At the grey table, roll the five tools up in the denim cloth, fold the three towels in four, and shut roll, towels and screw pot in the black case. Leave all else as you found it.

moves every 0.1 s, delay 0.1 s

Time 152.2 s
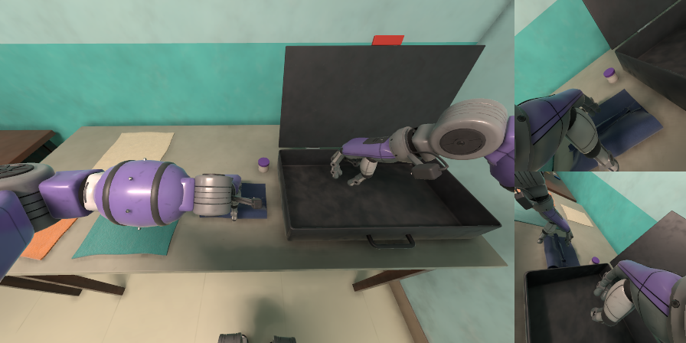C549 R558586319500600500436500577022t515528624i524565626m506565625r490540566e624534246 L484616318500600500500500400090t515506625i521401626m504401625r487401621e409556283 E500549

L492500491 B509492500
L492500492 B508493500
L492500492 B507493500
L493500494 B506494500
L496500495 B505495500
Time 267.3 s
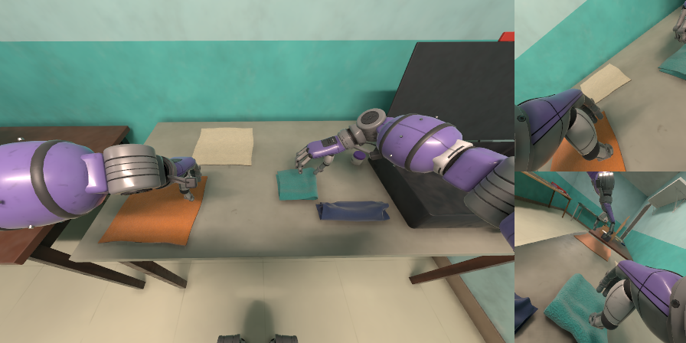C549 R544611347482598500402482500040t515519624i521574625m504575625r488575621e597552282 L456600320500600501500501400050t515485624i521421625m504421625r487420622e387542264 E500549

R477489515500500486500
R484494509500500491500
hold
hold
hold
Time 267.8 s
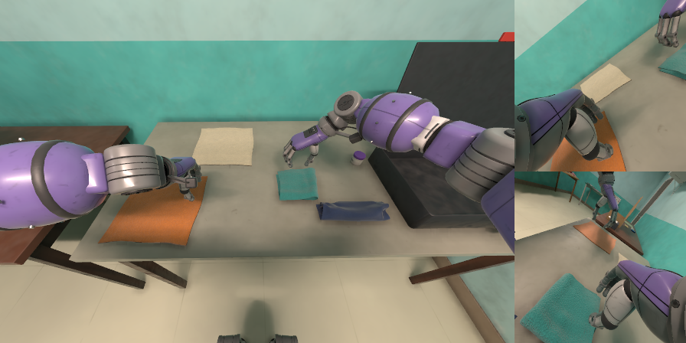C549 R537607352499600500400499500040t515519624i521574625m504575625r488575621e589546289 L456600320500600501500501400050t515485624i521421625m504421625r487420622e387542264 E500549

R493510499500500499500t500502500i500498500m500498500r500498500
R486520497500500498500t501505500m500499500
R484523496500500497500t500502500m500498500
R487521497t500504500i500498500
R489519498500500498500t500499500i500499500
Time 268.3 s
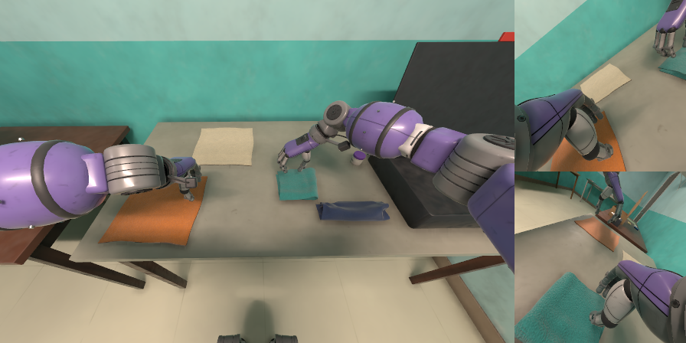C549 R532615351502600500400502500035t515523624i521572625m504573625r488573621e587548290 L456600320500600501500501400050t515485624i521421625m504421625r487420622e387542264 E500549

R492516499500500497500
R495512499i500501500e495501503
R498510499
R500508500t500499500
R500508500
